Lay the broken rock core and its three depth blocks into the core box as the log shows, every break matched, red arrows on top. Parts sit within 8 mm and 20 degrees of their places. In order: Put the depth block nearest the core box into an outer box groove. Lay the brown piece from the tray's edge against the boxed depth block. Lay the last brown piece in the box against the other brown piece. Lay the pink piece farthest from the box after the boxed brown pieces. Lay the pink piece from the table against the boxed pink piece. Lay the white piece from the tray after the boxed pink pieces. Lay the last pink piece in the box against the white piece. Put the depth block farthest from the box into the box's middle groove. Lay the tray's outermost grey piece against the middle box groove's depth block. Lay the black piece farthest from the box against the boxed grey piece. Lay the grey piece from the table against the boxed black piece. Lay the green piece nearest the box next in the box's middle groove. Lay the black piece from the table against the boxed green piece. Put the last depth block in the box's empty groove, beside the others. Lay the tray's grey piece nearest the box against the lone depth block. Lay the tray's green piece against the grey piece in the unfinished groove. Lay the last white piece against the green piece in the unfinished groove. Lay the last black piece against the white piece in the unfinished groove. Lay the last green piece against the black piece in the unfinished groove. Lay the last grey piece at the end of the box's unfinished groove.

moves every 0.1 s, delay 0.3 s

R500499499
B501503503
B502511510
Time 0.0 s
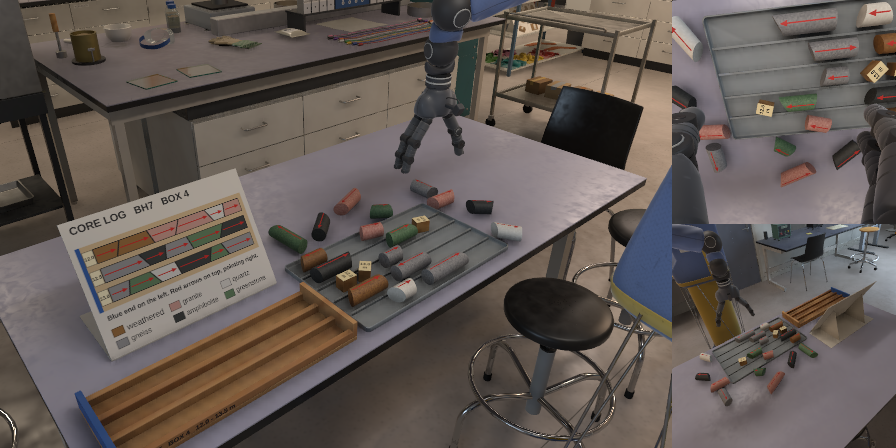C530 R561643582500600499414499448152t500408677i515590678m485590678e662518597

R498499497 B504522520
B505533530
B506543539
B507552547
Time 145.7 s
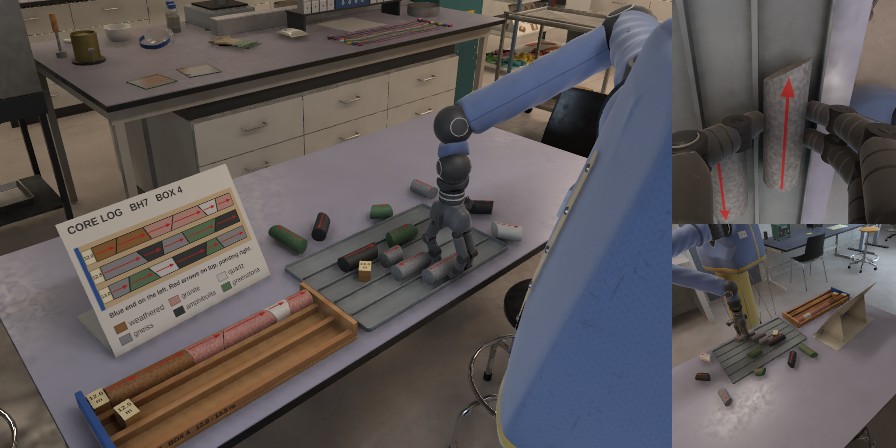C530 R571703550503600496564495424036t500471676i515529678m485529678e662566573

R500480498
R498468497
R495459495
R485461488
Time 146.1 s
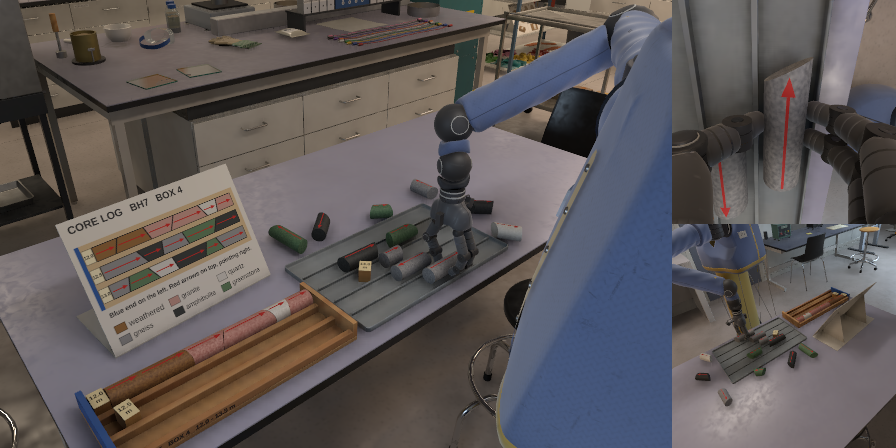C530 R572701550503600496564495424036t500471676i515529677m485529678e663566573

R473469480e472490510
R462480473e455489515
R456488469501500500500
R455495466
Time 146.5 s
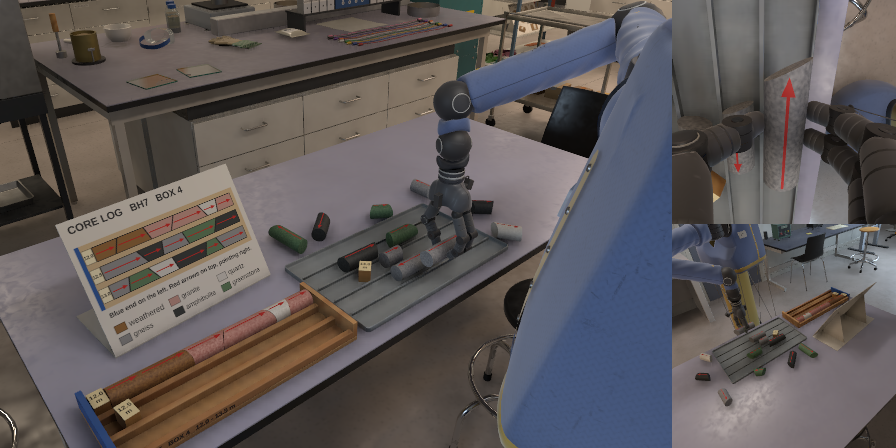C530 R568686547502600496564496424036t500471676i515529677m485529678e665564572

R457496466
R457497466
R456497466500500501500
R456497467
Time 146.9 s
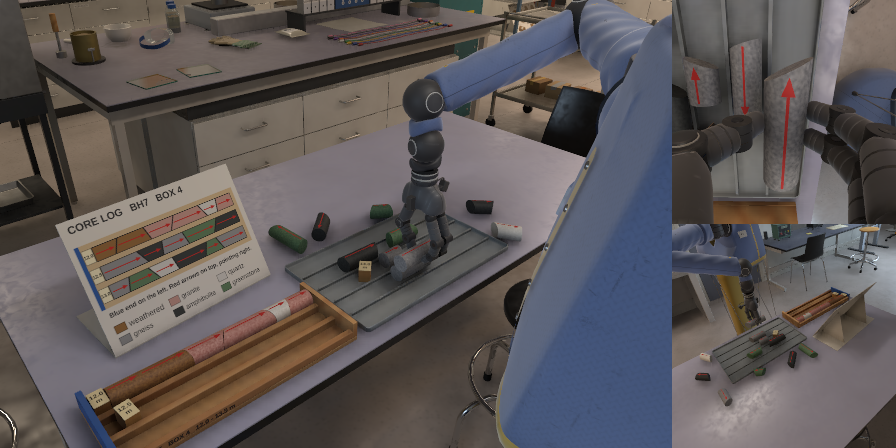C530 R549683535503600498564496423036t500471676i515529677m485529678e642560578

R456497467
R456497467500500501500
R456497467
R457497467500499501500
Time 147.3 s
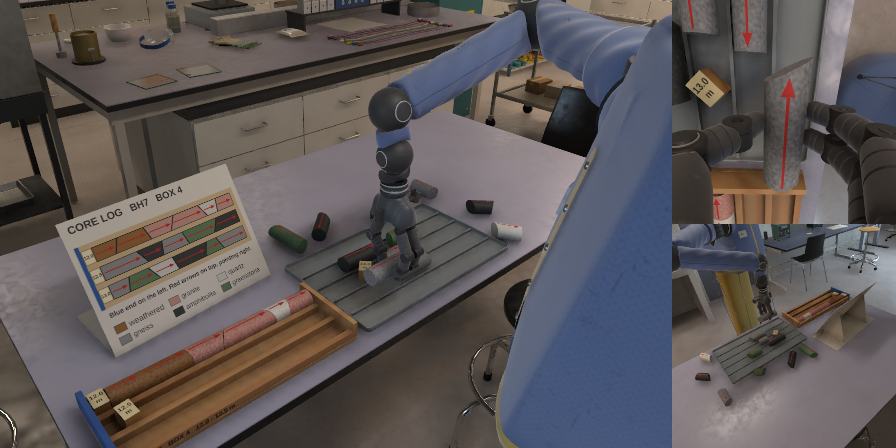C530 R531683521503600498564496423036t500471676i515529677m485529678e615561581

R456496467
R457497467500500501500
R456497467
R457497467501500501500
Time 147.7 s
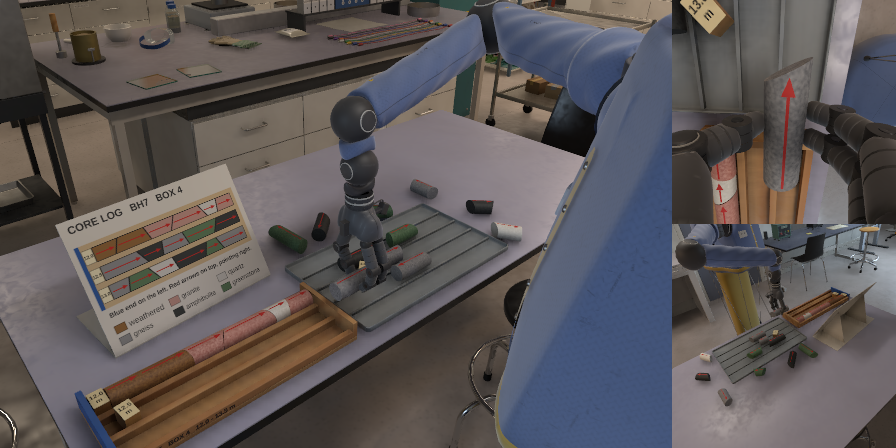C530 R512683507502600498565497424036t500471676i515529677m485529678e588562578

R457497467
R455497466
R456497467
R456497467
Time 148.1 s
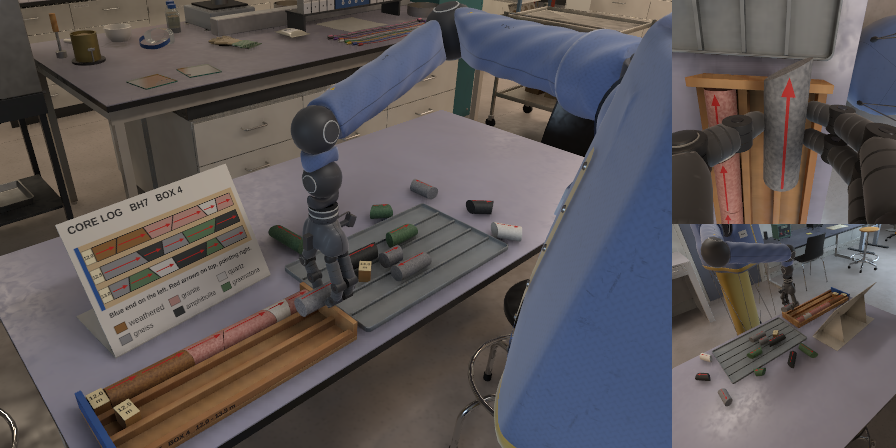C530 R494683494502600499565498424036t500471676i515529677m485529678e565564571

R456497467501500502500
R456497467e451470467
R456497466e451471463
R455495467e457482464
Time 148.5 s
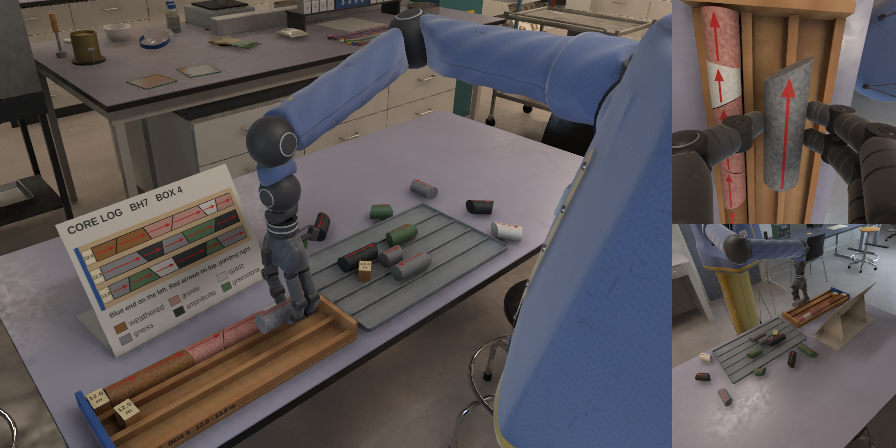C530 R475683481502600499565498424036t500471676i515529677m485529678e544566560

R458498467e461486464
R455496468e462485462
R456497467e464495461
R457499467501500501500e467505462
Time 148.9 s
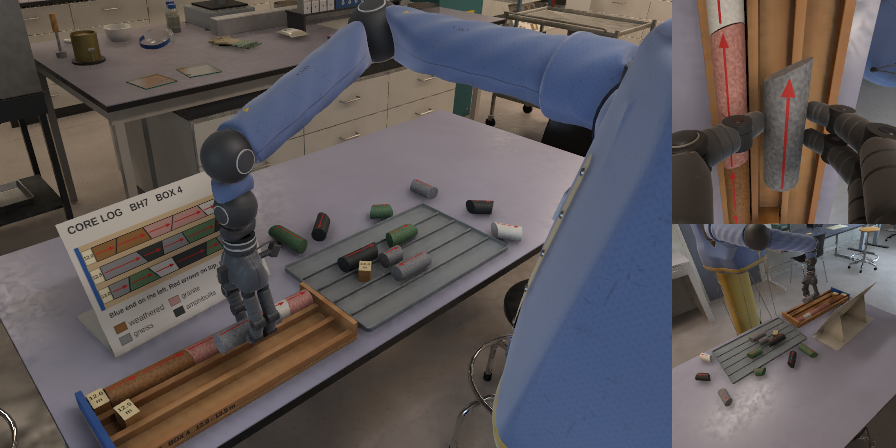C530 R456683467501600500565499424036t500471676i515529677m485529678e523558545

R457499468e469505462
R462504471e473508464
R469508476
R481512484
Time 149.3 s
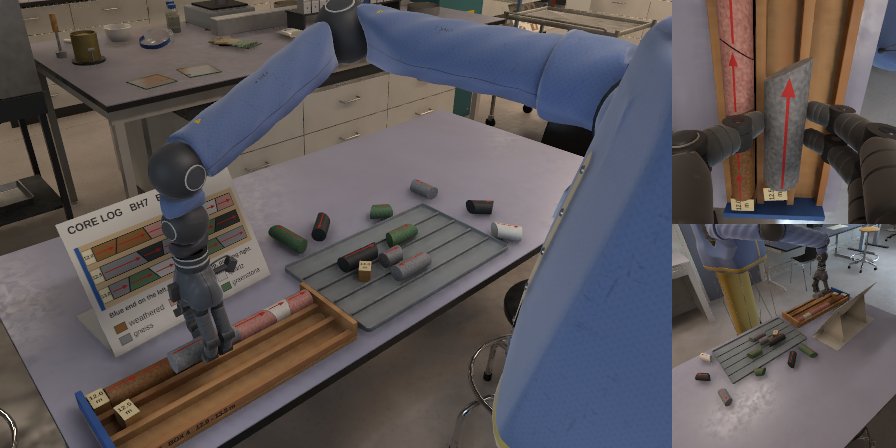C530 R438683454501600500565499424036t500471676i515529677m485529678e507555528

R490511491
R497506497
hold
hold
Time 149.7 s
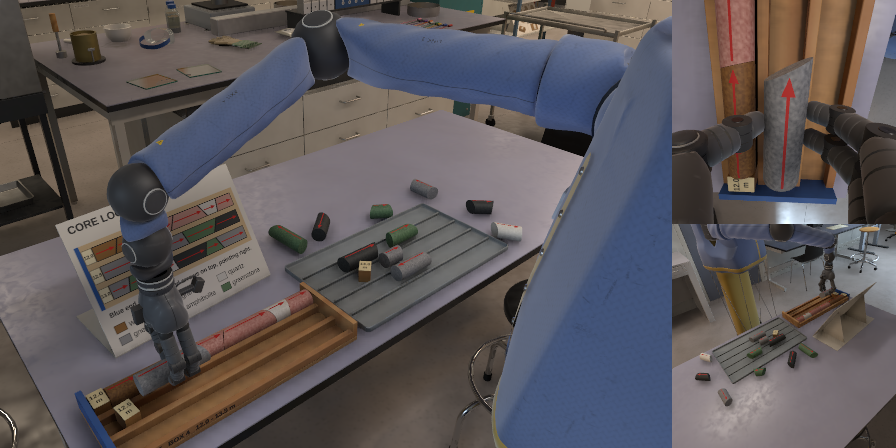C530 R426688445501600500565499424036t500471676i515529677m485529678e498558515

R501498499500500501500
hold
hold
R500504500
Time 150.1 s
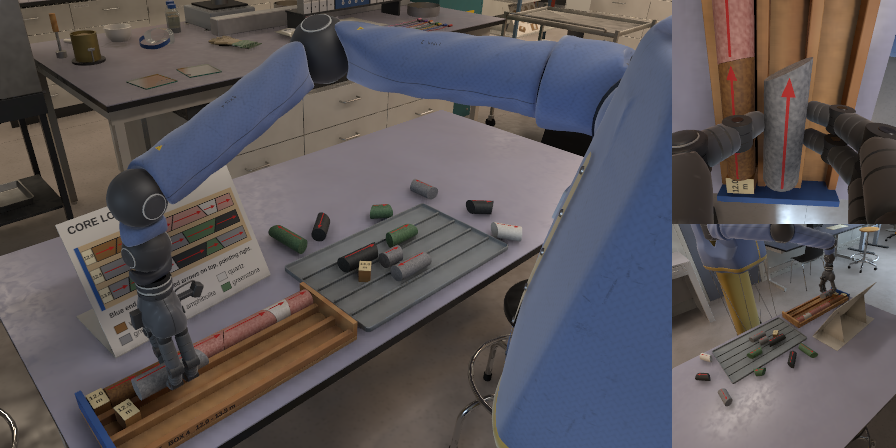C530 R426689445500600500565500424036t500471676i515529677m485529678e497560514

R501511500500500501500
R500515499
R498514497500500502500
R493510492
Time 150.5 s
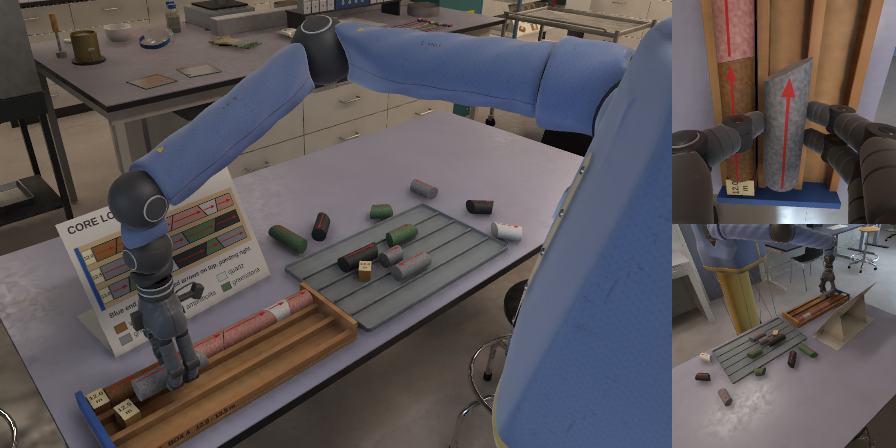C530 R426691445500600500565500424036t500471676i515529677m485529678e497561514

R489506488
R487502486
R488500488500500501500
R490499491
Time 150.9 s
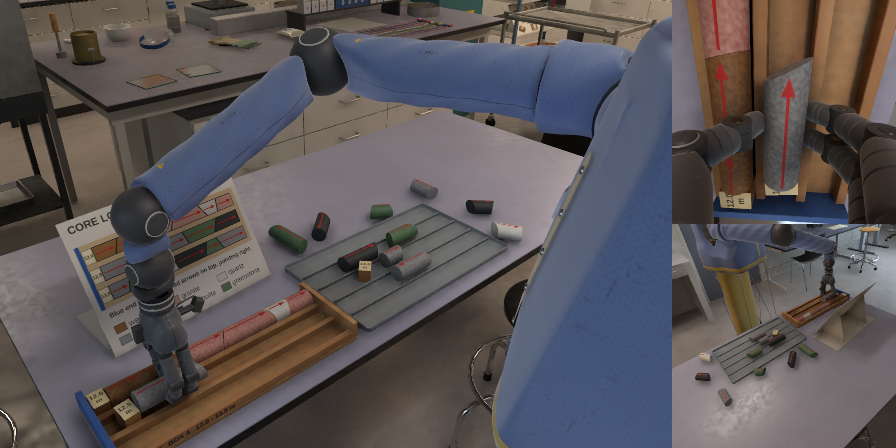C530 R424697443498600500565501424036t500471676i515529677m485529678e496565513

R493498493
R497498496
hold
hold
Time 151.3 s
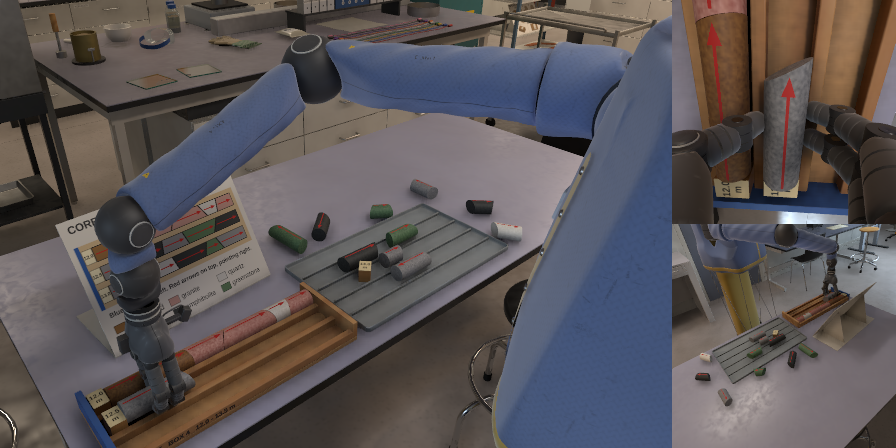C530 R419699439498600500565501424036t500471676i515529677m485529678e493567507

R501499499t500514496i500488497m500488497
Rt500501500i500499500m500499500
R500498499t500499500i500502500m500501500
Rt500497500i500503500m500503500
Rt500496500i500503500m500503500
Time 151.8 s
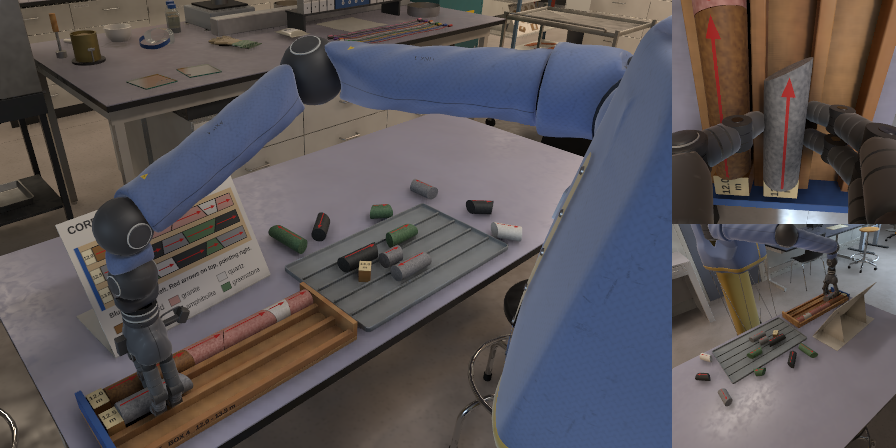C530 R418699439498600500565502424036t500471676i515529677m485529678e493568506

Rt500496500
Rt500496500
Rt500496500
Rt500495501
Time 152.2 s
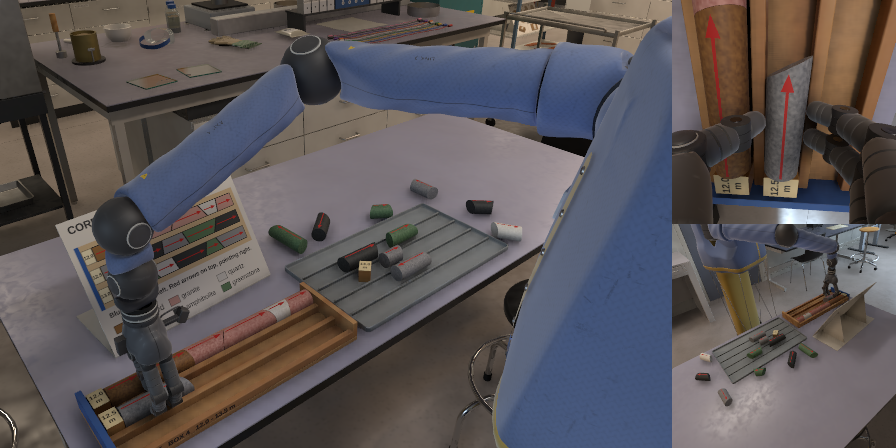C530 R418699439498600500565502424041t500469676i515532678m485533678e493568506

Rt500495501
Rt500494501
R500498500
R500492500t500494501e498494498
R500482500t500494501
R505473504t500495501
R514468511t500499500
R526471523500502500500t500501500i500501500m500501500
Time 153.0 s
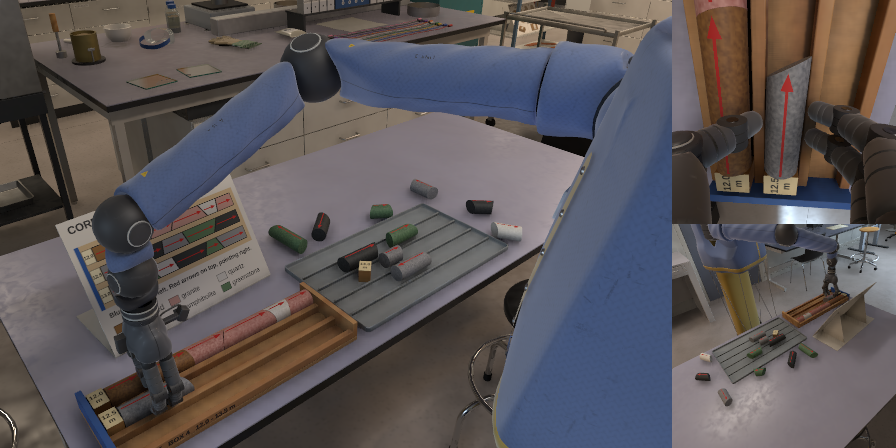C530 R418697439497600500565502424045t500465676i515533678m485533678e493567506

R537480535500504499500t500502500
R546490544500505499500e534491548
R548496547500505499500e538494549
R550499547500506499500e541498548
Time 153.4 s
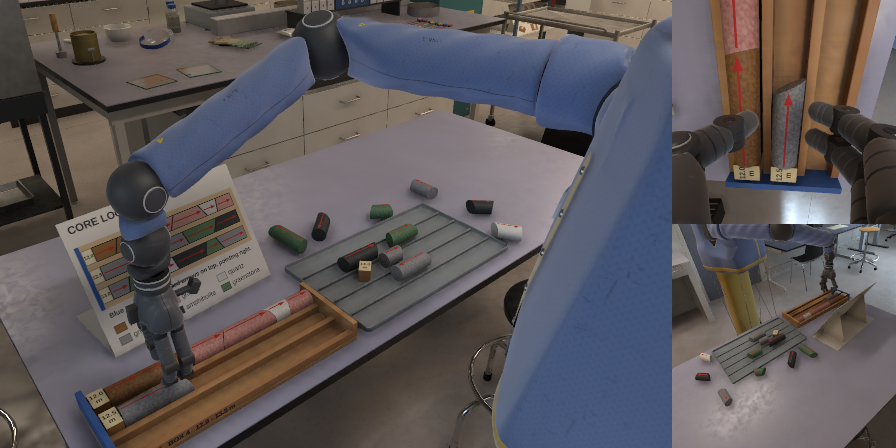C530 R426685446497600500563502422048t500463676i515533678m485534678e498558515

R550501546500506499500e544501547
R550500547500506499500e546500544
R550499548500506499500e549499542
R549498546500506499500e551500540
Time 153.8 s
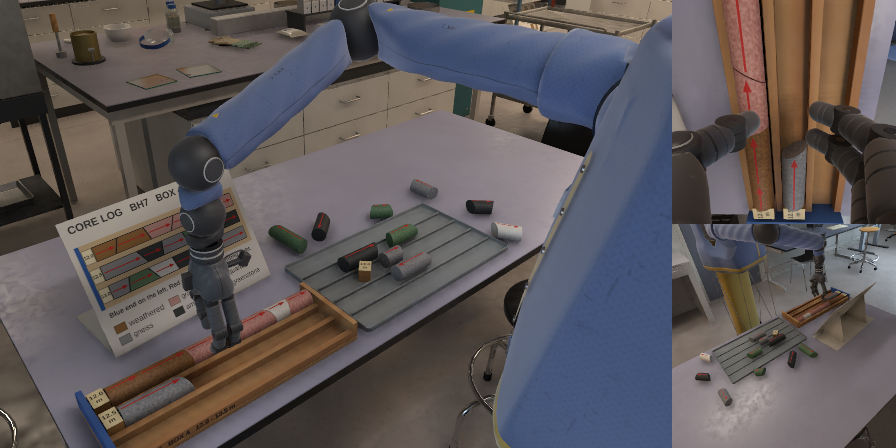C530 R445684465497600501557502418047t500464676i515534678m485534678e514555535

R548498545500505499500e553499538
R548499546500505499500e555499535
R549500547500506499500e560501534
R549500547500506499500e562501531
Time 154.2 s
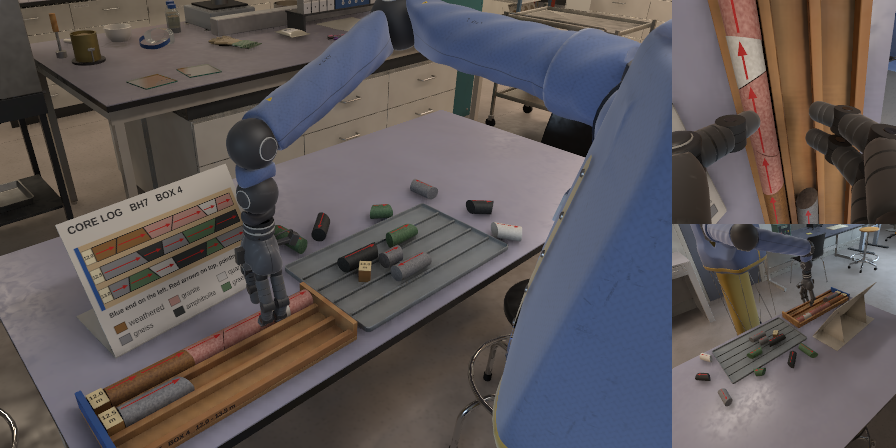C530 R466684486497600501549502413047t500464676i515534678m485534678e535554554

R548498546500506499500e562499527
R548499546500505499500e564500524
R548499545500505499500e566502521
R549498546500506499500e567501517
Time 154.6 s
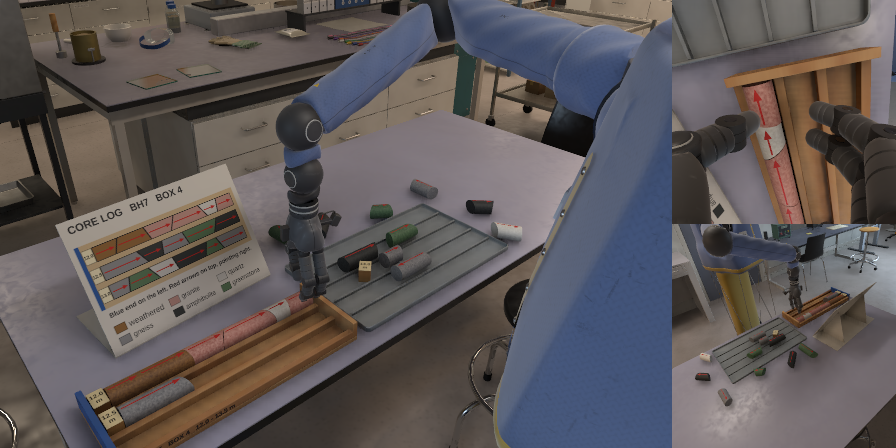C530 R486684506497600501542502409047t500464676i515534678m485534678e560554568

R549499546500506499500e569503514
R548499546500506499500e568504510
R548499546501506499500e569505507
R549498547501506499500e568504503
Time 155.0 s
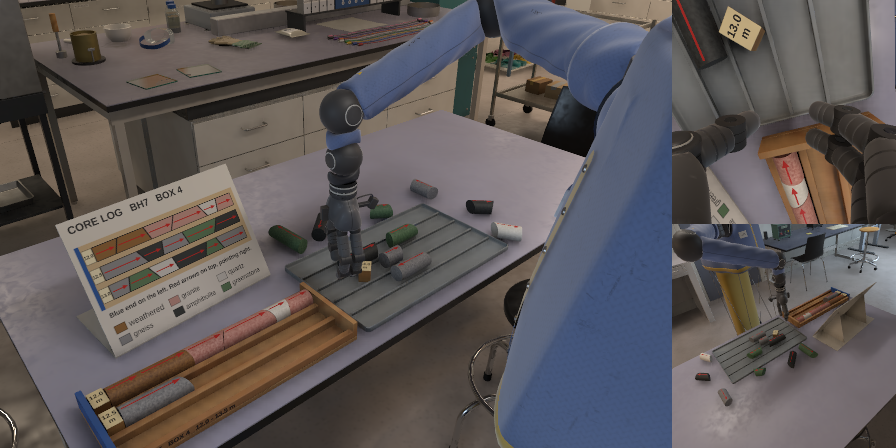C530 R507684526498600500535501406047t500464676i515534678m485534678e588553577

R549498546501505499500e569506500
R548499546500505500500e568507496
R548499547500506500500e566506493
R548499546501506499500
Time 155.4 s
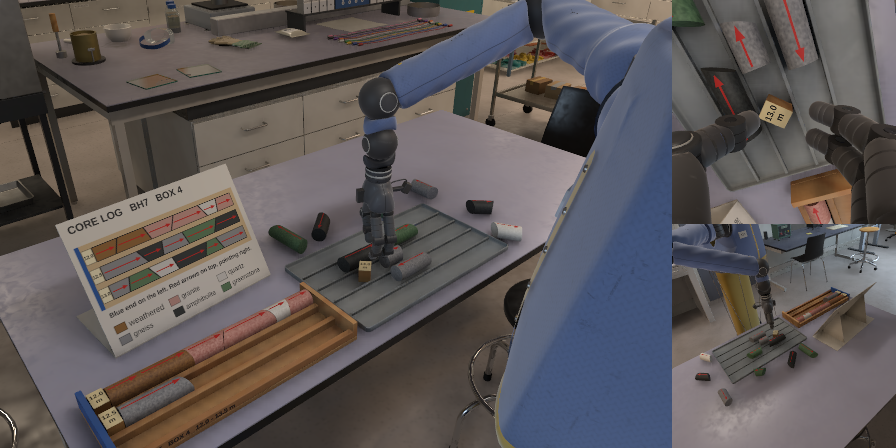C530 R527684546499600500527501404047t500464676i515534678m485534678e617555581

R549499546501506499500
R548499546501506499500
R549498547501506499500
R547498546500505499500
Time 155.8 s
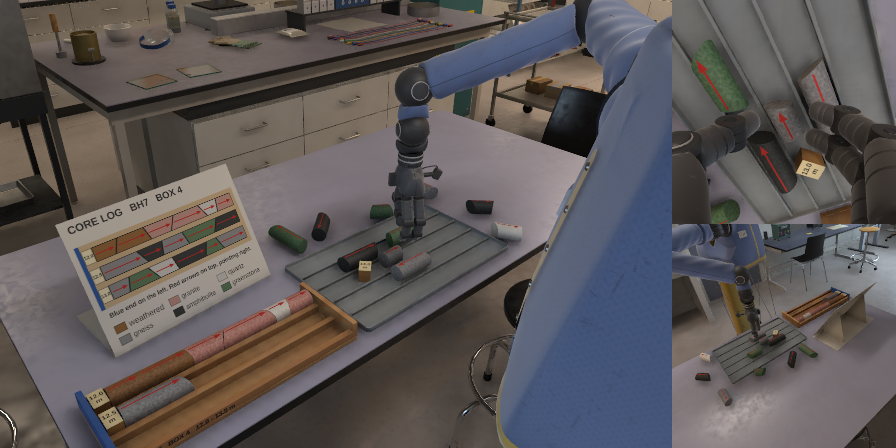C530 R547684566499600500519500402047t500464676i515534678m485534678e645557578

R547499546500506500500
R549499547501506500500
R548498546501506499500
R548498546501506499500
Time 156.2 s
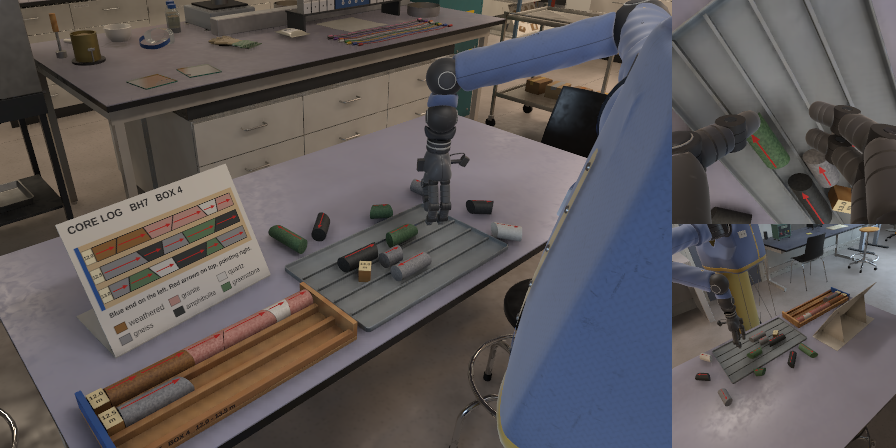C530 R567684587499600500511500401047t500464676i515534678m485534678e667562572

R546498546501505499500e522507488
R548500546501505499500e518509488
R546501544501506499500
R540504540501505500500
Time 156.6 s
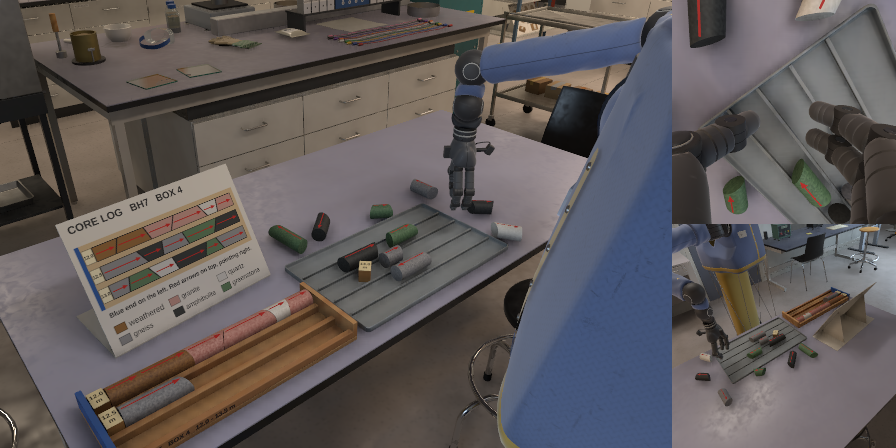C530 R588684607499600499502500400047t500464676i515534678m485534678e681564565

R534509533501504500500
R523513522
R513515512502501499500
R504511504
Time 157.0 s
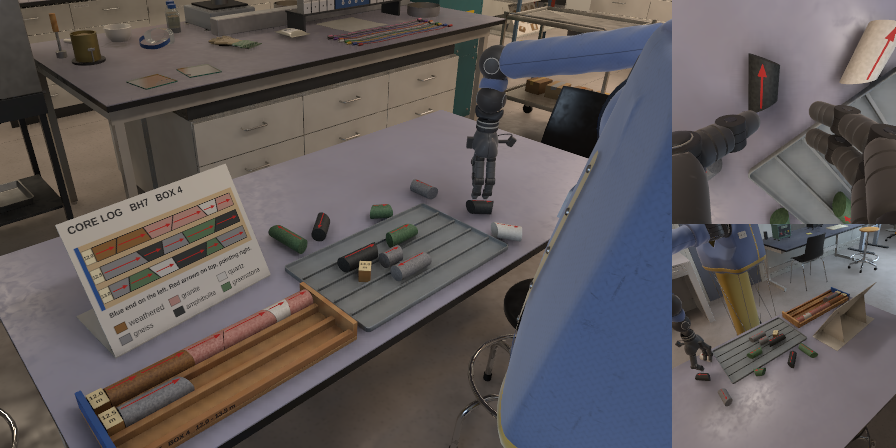C530 R606686625499600499495499400047t500464676i515534678m485534678e688567561

R500504500
hold
hold
hold
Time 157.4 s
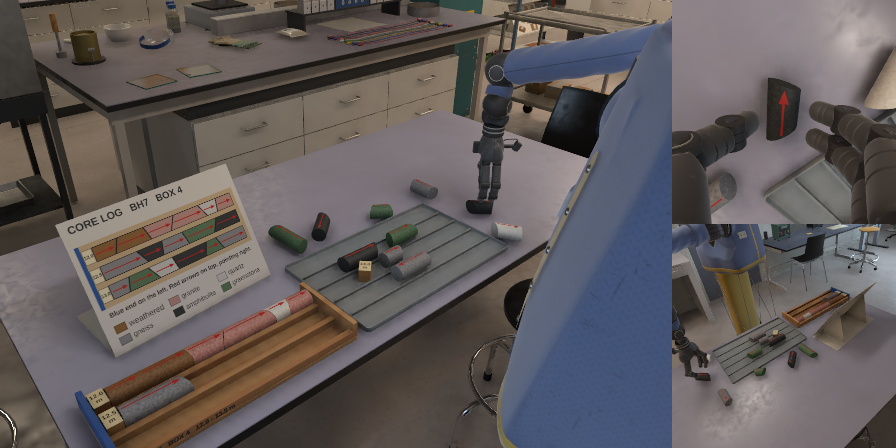C530 R611692630500600500494500400047t500464676i515534678m485534678e688567561

hold
R500498498
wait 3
R500506499500501500500t500499500i500501500m500501500
R499515499
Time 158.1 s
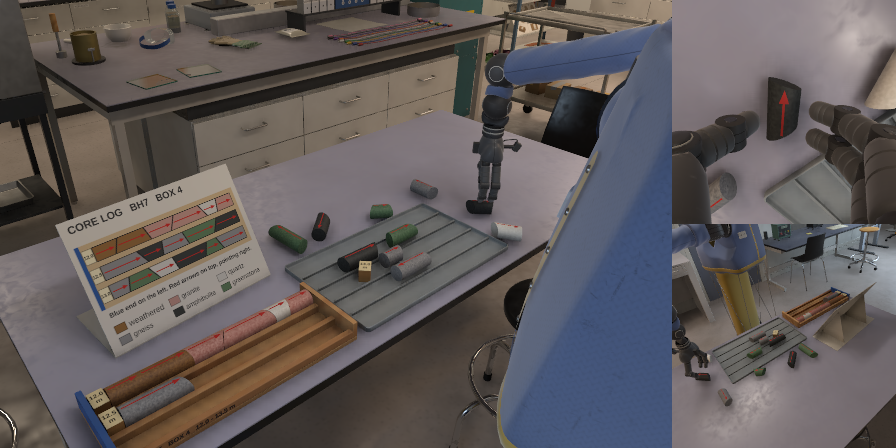C530 R611692630500600501494501400047t500464676i515534678m485534678e688567561

R499521499499501500500
R500522499
R500517499
R501512499
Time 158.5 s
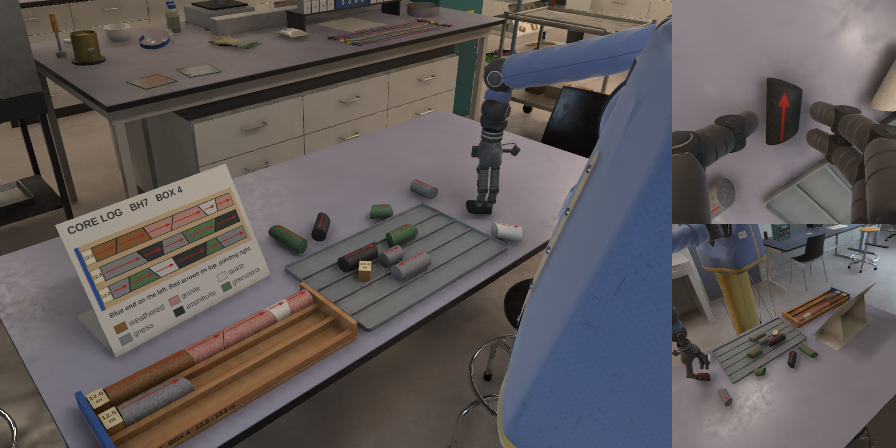C530 R611696630500600500493500400048t500464676i515535678m485535678e686567562

hold
R500500498
hold
hold
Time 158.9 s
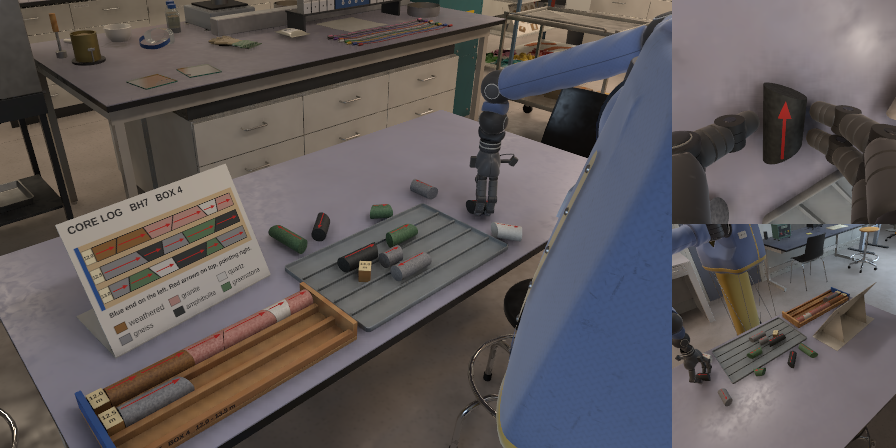C530 R611704630500600499492499400049t500464676i515535678m485535678e683566564

Rt500503500i500496500m500496500
Rt500504500m500495500
Ri500496500m500495500
Rt500504500i500496500m500495500
Rt500500501i500496500m500495500
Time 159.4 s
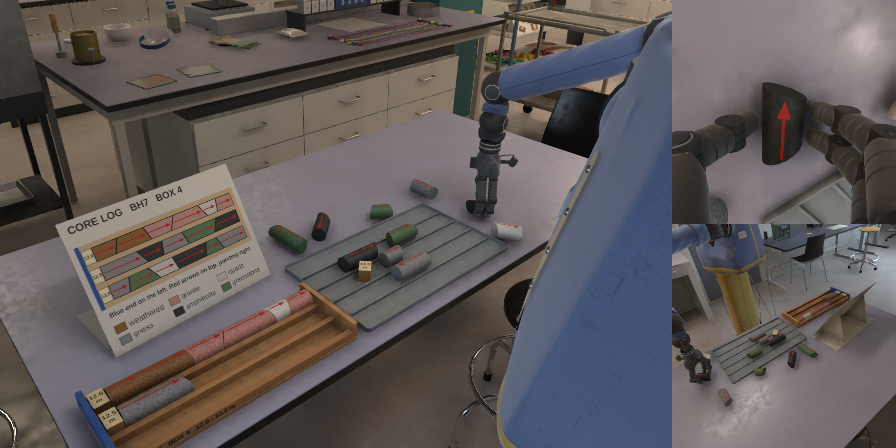C530 R611704630500600500492500400046t500465676i515533678m485533678e682566564

Rt500499500i500496500m500499500
Rt500505499m500496499
Rt500517495i500490497m500488497
Rt500528490i500482494m500480493
Rt500530488i500478492m500477492
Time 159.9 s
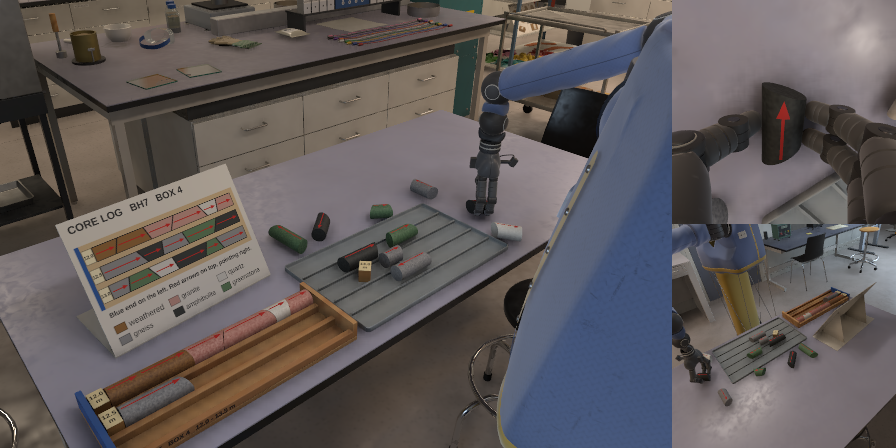C530 R611704630500600500492500400040t500466677i515529678m485529678e683566564

Ri500477492m500476491
hold
R500496499
R500488499m500476492
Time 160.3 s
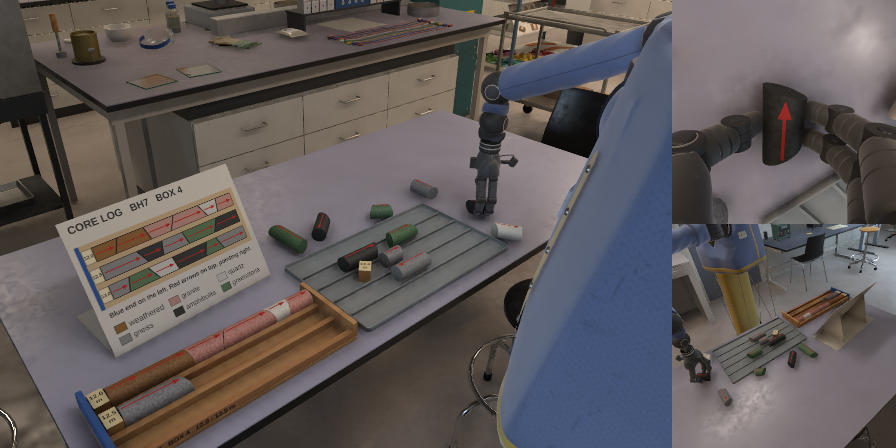C530 R611704630500600500492500400036t500470676i515528678m485528678e682566564

R500478499
R500466497
R497457495
R487459485500498500500
R475468474500496499500
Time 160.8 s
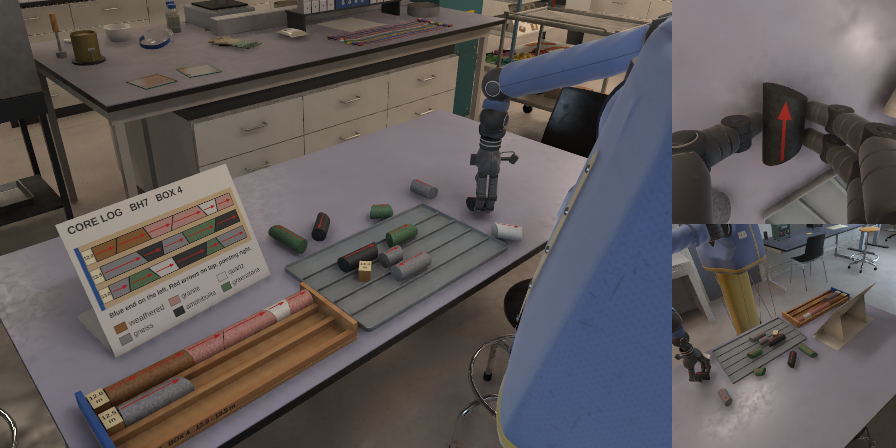C530 R611700630500600500492500400036t500470676i515528678m485528678e684566563

R466480466500495499500
R461489461499495500500
R460495458499495500500
R460497458500495500500
